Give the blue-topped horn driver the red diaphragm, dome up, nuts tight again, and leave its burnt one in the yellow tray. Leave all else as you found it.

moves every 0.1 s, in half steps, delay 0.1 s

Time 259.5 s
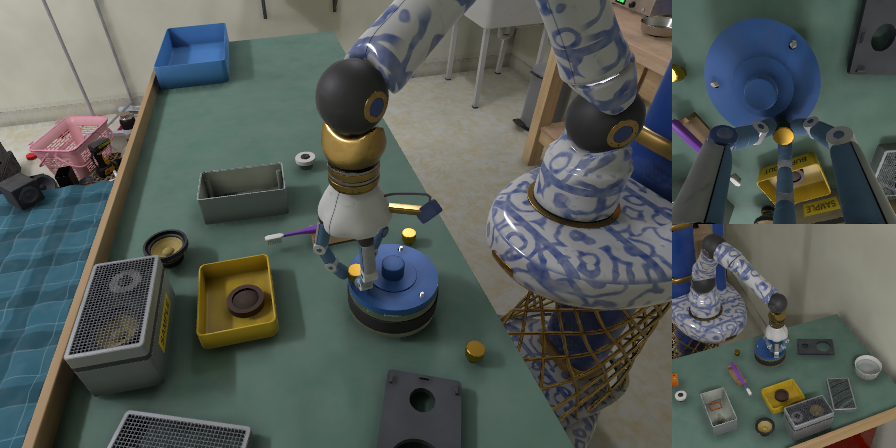C541 R502611357500600500431500428019t500482646i515508646m486510646e560518405

R502500500500554498500
R502500500500556498500
R502500500500556500500
R502500500500556500500
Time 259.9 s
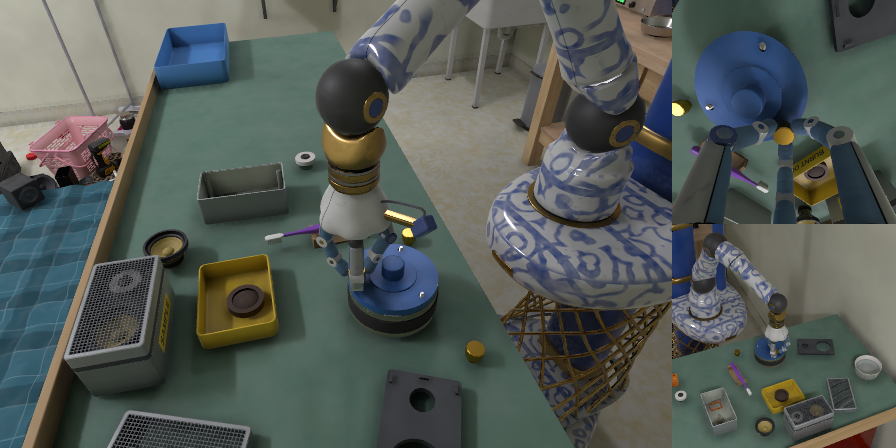C541 R502611357500600500408500461019t500482645i515509646m486510646e561518403

R502500500500558498500
R502500500500558498500
R502500498500556498500e501502496
R502500498500556500500
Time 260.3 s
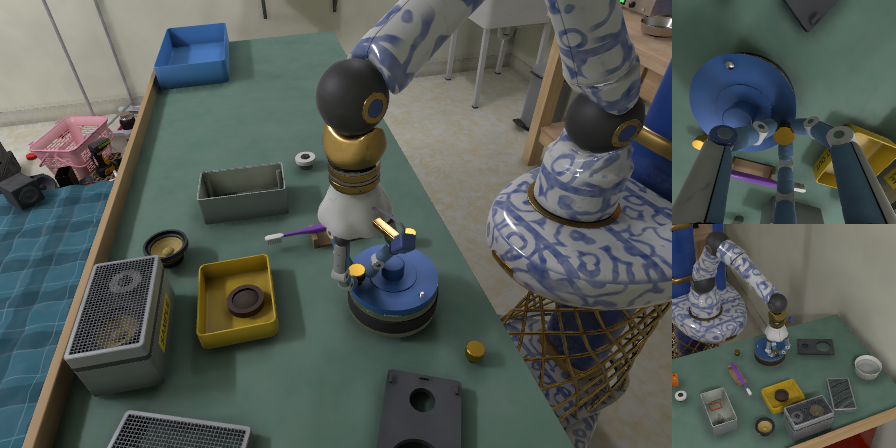C541 R502611357500600500400500503019t500483645i515509646m487510646e562517401

R500500500500556500500i480490488m518487488
R502500498500558498500
R500500498500558498500
R500500498500556500500
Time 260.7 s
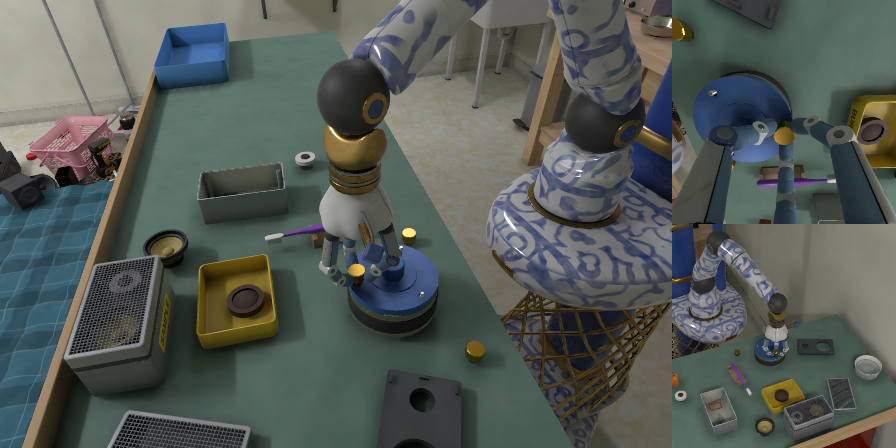C541 R502611357500600500410500544019t500482645i516508646m487511646e563517399

R500502498500556500500i478492488m517485488
R502502500500558500500
R502500500500558500500t500514493i477495488m515481488
R500500500500558498500
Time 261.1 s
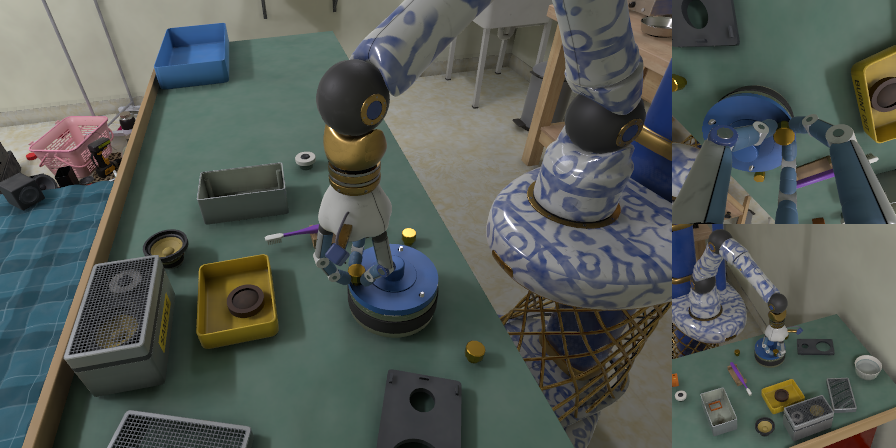C541 R502611357500600500436500577019t500483645i517505645m490514645e565517397

R500500500500558498500i475497488m512479489
R500500500500556500500
R502500500500542500500i475499488m511477489
R500500500500492500500
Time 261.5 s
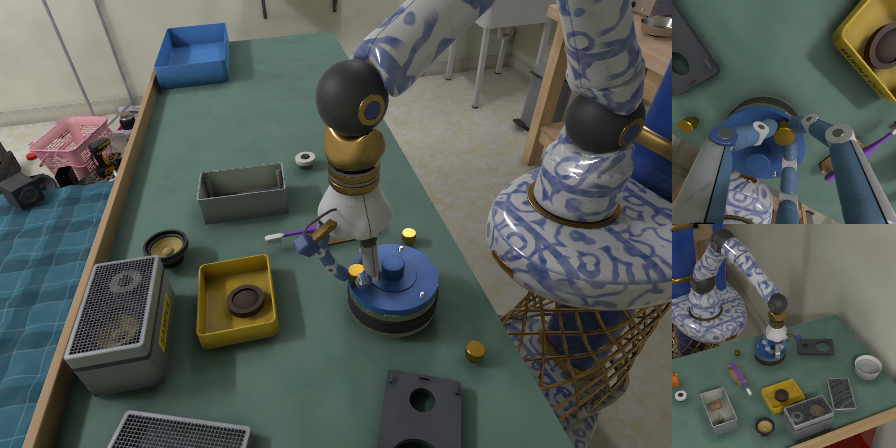C541 R502611357500600500471500596019t500483645i516505645m490514645e566517395

Ri475500488m510476489
hold
hold
hold
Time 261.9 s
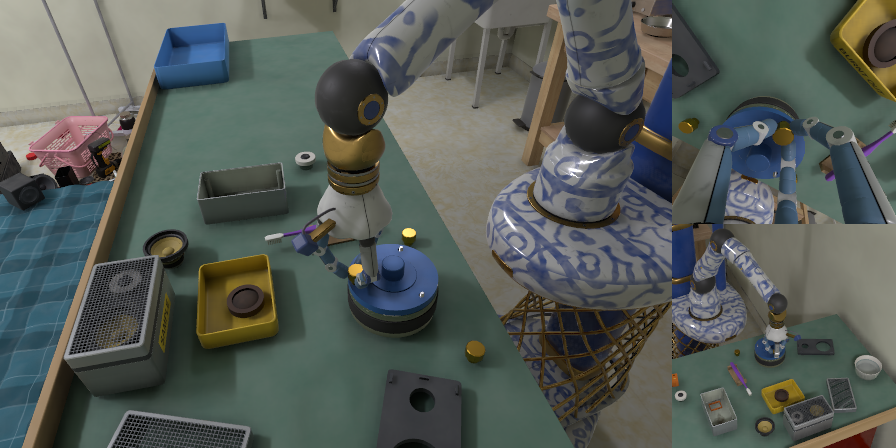C541 R502611357500600500465500594018t500482645i514509645m489513645e565517396

R502498500t500511495i483497492m512484491
Rt500504499i494499498m503494498
R502492500t500499500i501500500m499500500
R502486500500496500500m499500500
R504472499500478500500t500498499i501501499m498500499
R509462495500456500500t500498499i501501499m498500499
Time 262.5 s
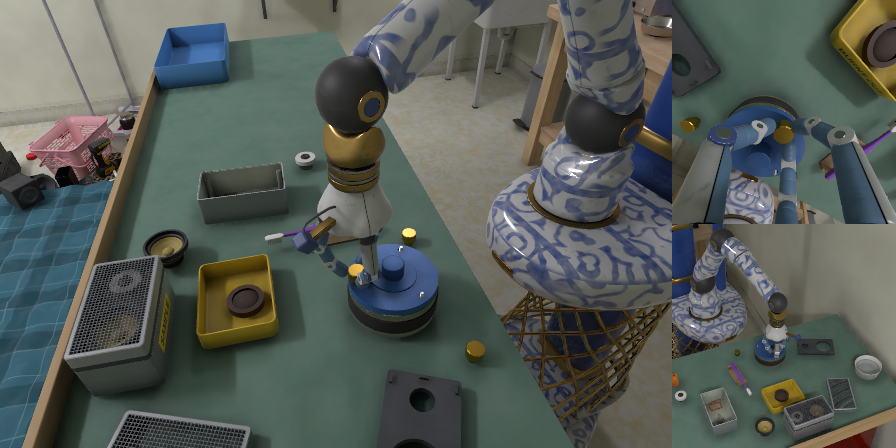C541 R502609357500600500462500592023t500481646i516510646m487515646e566516396

R526468485500438500500t500496500i503502500m496502500
R546480474500424500500i505502501m494501501
R561490466500420500500t500497501m494499501
R565496462500420500500t500497501i503501501m495498501
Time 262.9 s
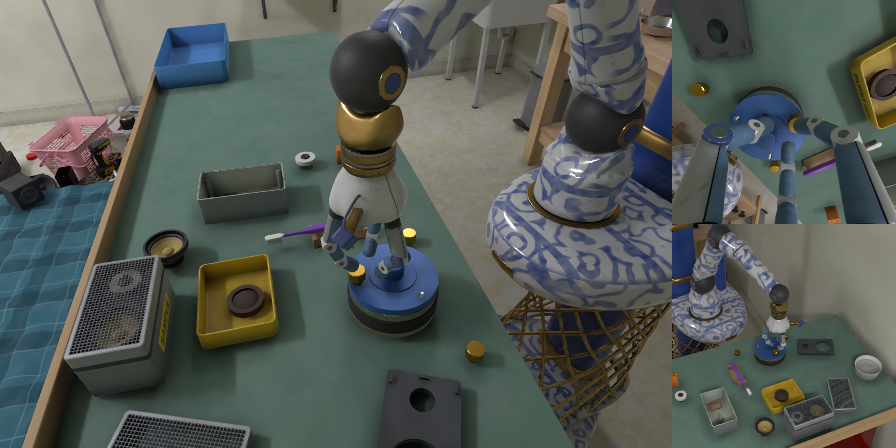C541 R509604353500600500423500564029t500477645i519511646m483515646e571513398

R568498460500418500500i502501501
R568500458498418500500
R570500461498420500500m499499500
R567500462500420500500
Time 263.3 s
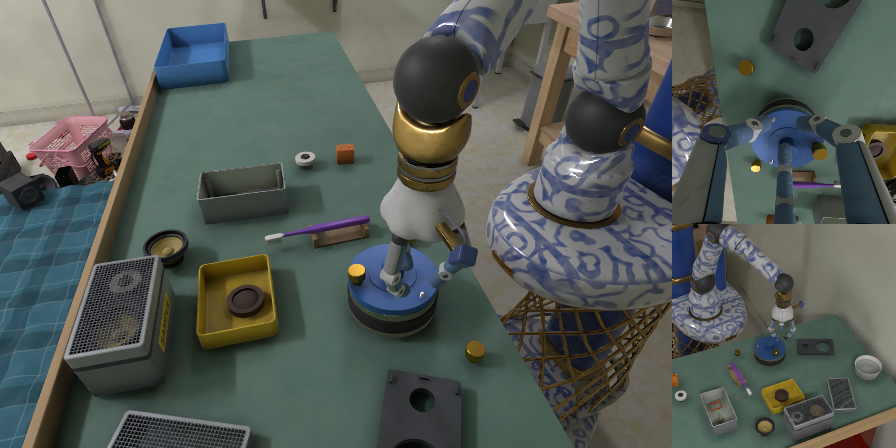C541 R524604344500600500400500509034t500475646i521512647m479513646e577511398

R563504464500420500500m499500500
R555512467500420500500
R544528475500420498500
R531542482500420498500
